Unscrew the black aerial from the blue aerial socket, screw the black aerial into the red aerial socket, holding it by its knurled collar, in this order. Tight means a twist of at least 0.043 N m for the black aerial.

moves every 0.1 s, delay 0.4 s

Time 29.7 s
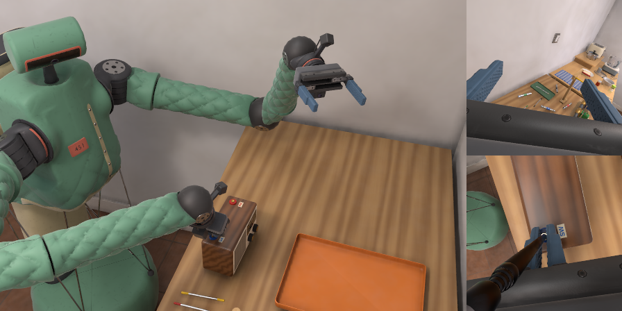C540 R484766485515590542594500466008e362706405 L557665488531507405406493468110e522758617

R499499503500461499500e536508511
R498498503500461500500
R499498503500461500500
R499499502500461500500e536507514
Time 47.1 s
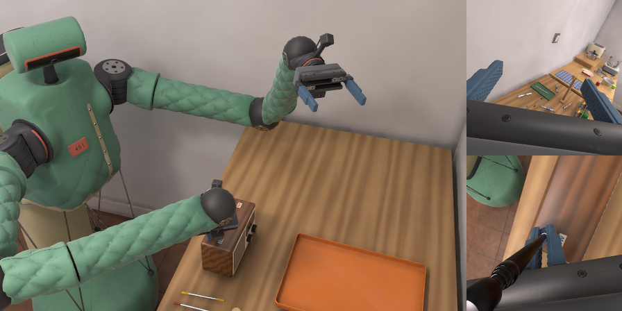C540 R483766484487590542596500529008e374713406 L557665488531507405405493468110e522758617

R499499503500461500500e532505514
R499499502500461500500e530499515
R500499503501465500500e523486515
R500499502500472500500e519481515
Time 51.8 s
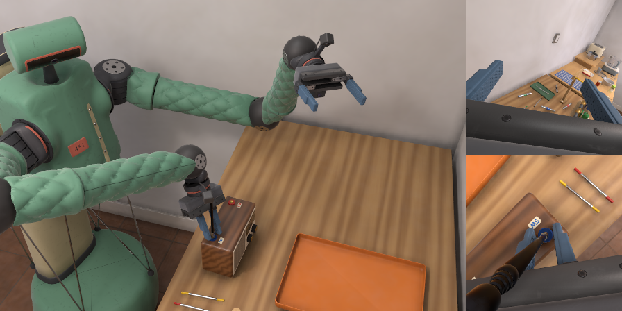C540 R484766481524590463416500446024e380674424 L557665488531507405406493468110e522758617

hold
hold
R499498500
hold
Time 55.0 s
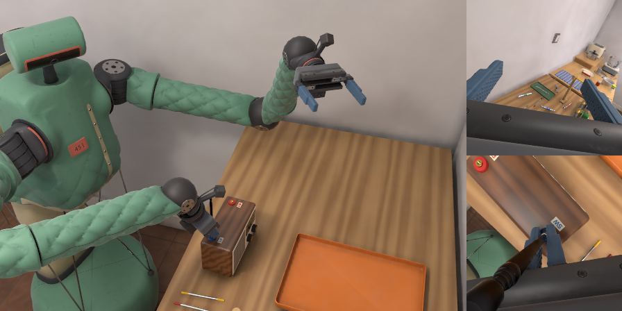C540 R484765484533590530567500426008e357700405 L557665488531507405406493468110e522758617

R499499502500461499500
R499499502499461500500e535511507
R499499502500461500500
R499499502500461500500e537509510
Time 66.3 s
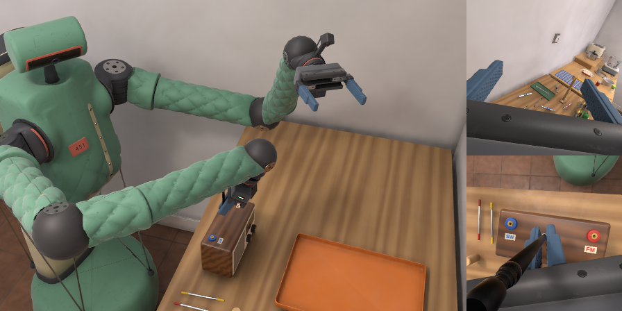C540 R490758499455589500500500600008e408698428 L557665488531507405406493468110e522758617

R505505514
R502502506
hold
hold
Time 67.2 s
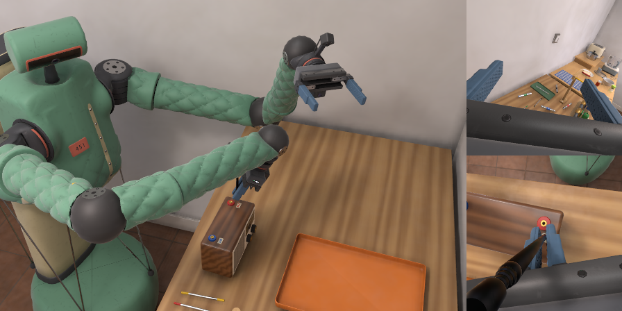C540 R499763516455589497493500600008e424700440 L557665488531507405406493468110e522758617

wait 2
R491499500501499499500
R484500499
R486501499500500499500
R493501500
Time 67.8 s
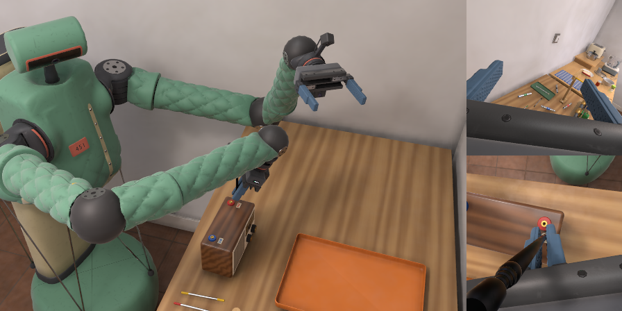C540 R498763516455589497493500600008e424700440 L557665488531507405406493468110e522758617

R499501501
R500502500
R499502500
R498501500e504503502
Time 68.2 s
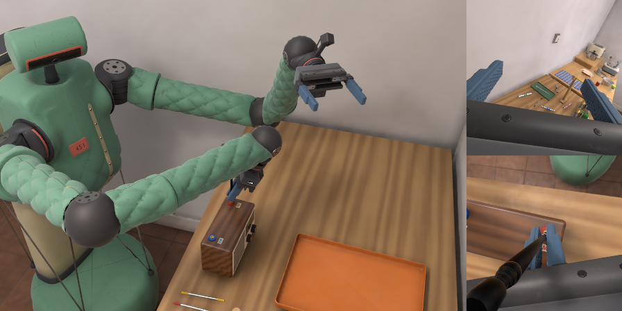C540 R494763516456590497493500600008e421701437 L557665488531507405405493468110e522758617

R498501500
R499501500
R499501500
hold
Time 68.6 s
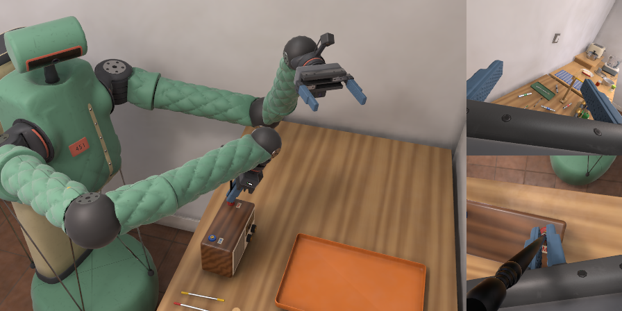C540 R494764516456590497493500600008e421701437 L557665488531507405406493468110e522758617

hold
R499500500500505500500
R499500500500511500500
R499500501500521500500
R499500501500530500500e491504491
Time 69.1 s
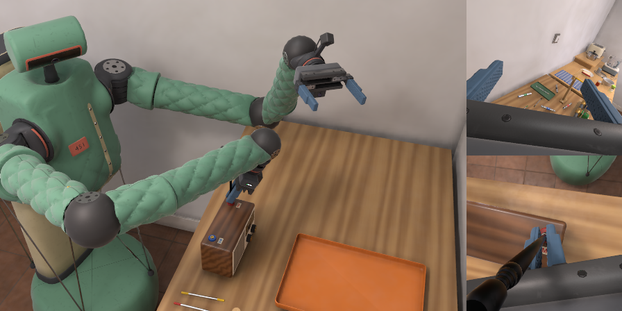C540 R494765516456590497493500600008e421701437 L557665488531507405406493468110e522758617

R499500501500535499500
R500500501500535500500e486501488
R500500501500535500500
R500500501499535500500
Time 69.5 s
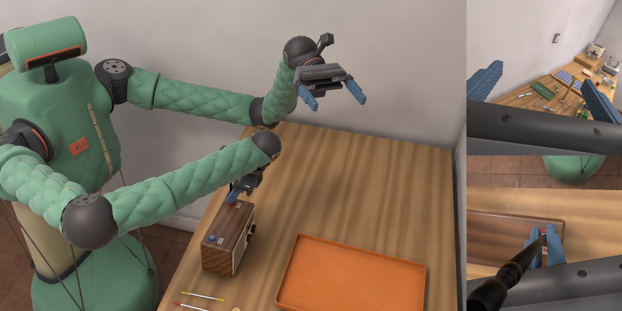C540 R494765516456590504508500600008e419701436 L557665488531507405405493468110e522758617

R500500501499535500500e483499488
R500500500499535500500
R501500500499535500500e481494490
R501500500499535500500
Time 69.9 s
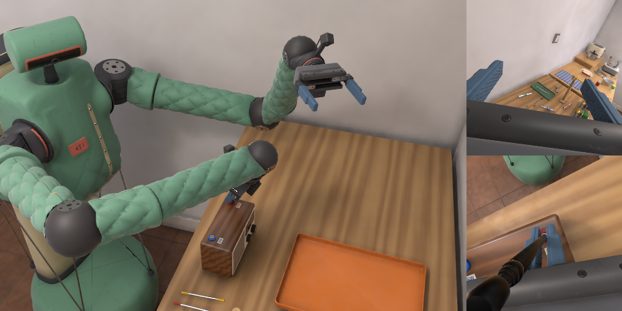C540 R494765517463590525555499584008e412700430 L557665488531507405405493468110e522758617

R501500500499535500500
R501499499500535500500e482488494
R501499499499535501500
R501499499499536501500
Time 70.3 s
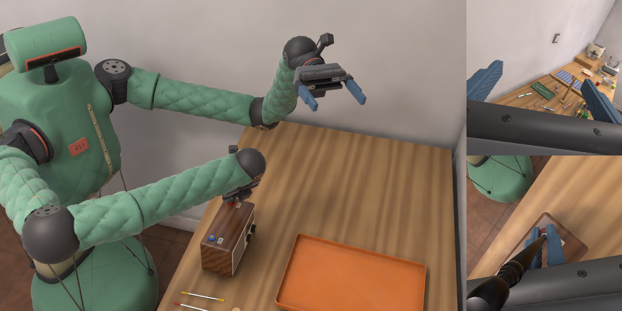C540 R495765517480590539588499547008e403697425 L557665488531507405406493468110e522758617

R501499499499536500500e486474505
R500499499499536500500
R500499498499535500500
R500499498499535501500e495459522
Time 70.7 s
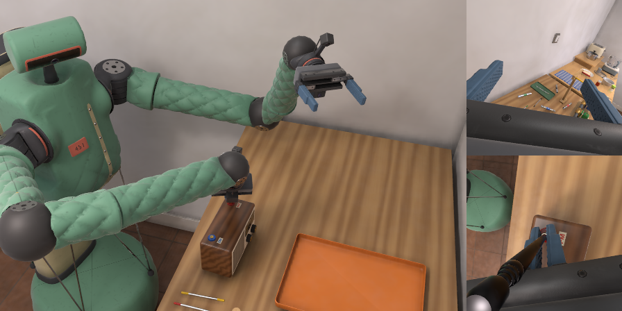C540 R496765517500590544600500500008e394691422 L557665488531507405406493468110e522758617

R500499498500535501500
R500499498499536501500e502446541
R500499498499536501500
R500500498499535501500e510440564
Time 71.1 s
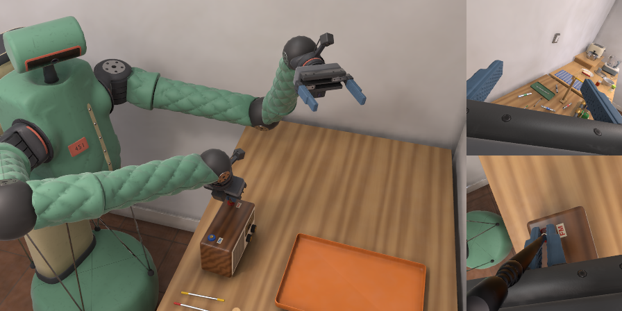C540 R496765517522590538587499451008e386678425 L557665488531507405406493468110e522758617

R499500498499536501500
R499499498499535501500e515453572
R499499497499535501500e516474551
R499499497500535500500e518493526
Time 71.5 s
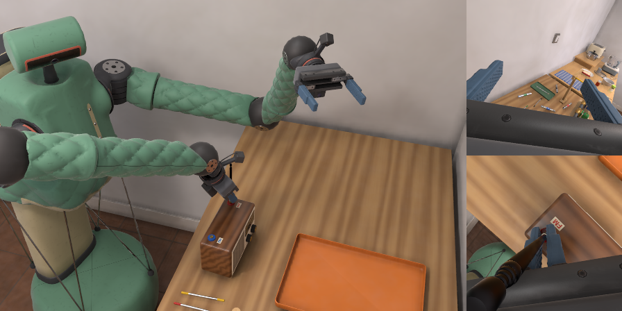C540 R497765517537590524554500416008e385655441 L557665488531507405405493468110e522758617

R498499497500536500500e520505508
R498499498500535500500e523515495
R498499498500535499500e524522486
R498499498500535499500e527528481
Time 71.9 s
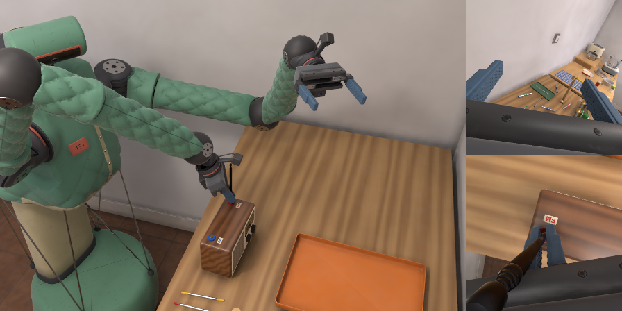C540 R497765516543590502506499400008e387633470 L557665489531507405405493468110e522758617

R499499499500534500500e529533478
R499499499500534500500e529527489
R498499499500535499500e528517504
R498500499500535499500e528518503
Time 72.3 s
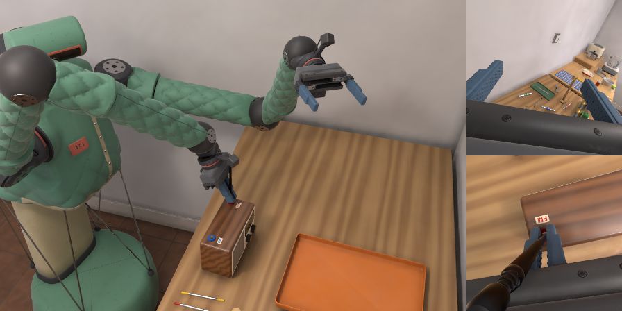C540 R497765515539590480456499410008e393636471 L557665488531507405405493468110e522758617

R498499499500535500500
R498499499501533500500
R498499500500529500500
R498499500500521499500
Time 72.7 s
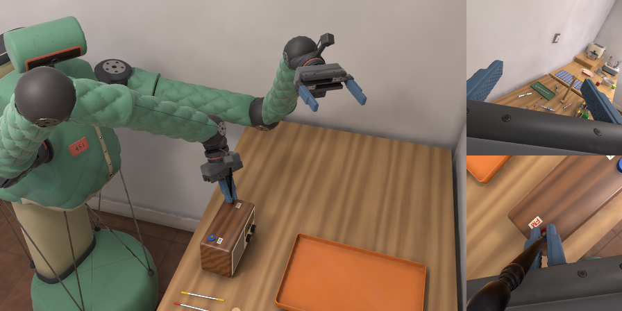C540 R496765515525590464419499442008e402643468 L557665488531507405406493468110e522758617

R499499500500512499500
R499499500
hold
hold
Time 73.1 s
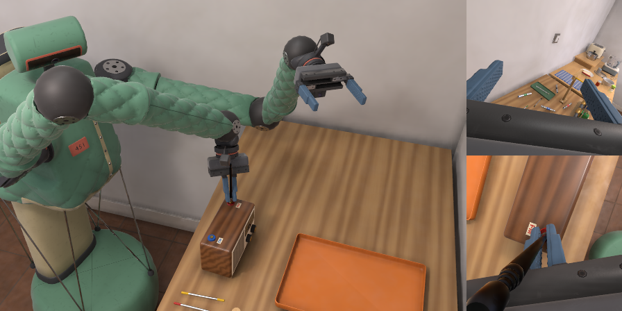C540 R496765514506590457401499485008e409646472 L557665488531507405406493468110e522758617

R499499500500500500516
hold
hold
hold
R499499500500493500500
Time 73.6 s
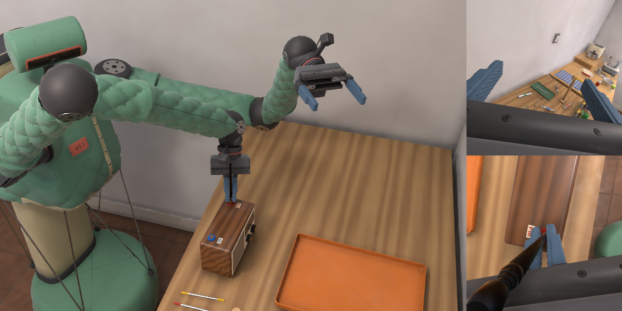C540 R495765514502590456400500496008e410646474 L557665488531507405405493468110e522758617

R499499500500483500500
R500499499501470500500
R500498499501459500500
R500498500500451499500e482515461
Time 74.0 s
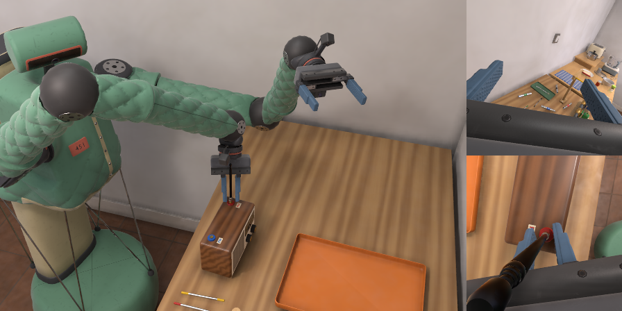C540 R496765515501590456400499496024e411646474 L558665488531507405406493468110e522758617

R500499501500450499500
R501499502500450500500e480523455
R501498502501450500500
R500498502501451500500e479532453
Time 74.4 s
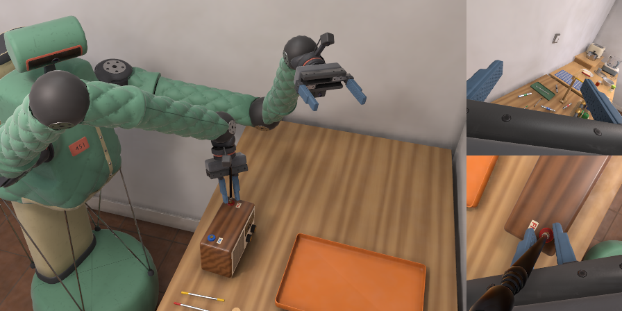C540 R496765515518590460409499458024e405647466 L557665488531507405405493468110e522758617

R499499502501454499500
R498499503500457499500
R498499502500459500500e490539464
R499498502500460500500
